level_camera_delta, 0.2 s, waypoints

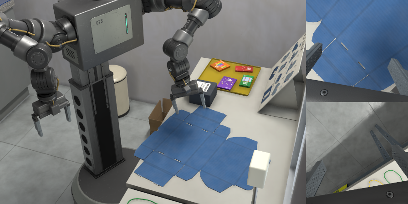R -407 959 1177, 0 100 0, 75 0 66, 110. L 116 1095 1431, 24 96 -16, -97 25 3, 110. Base. Camera 1252, -3 59 80, 100 4 0

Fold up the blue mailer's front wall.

R500500500 L518523521489465499500 B500500501
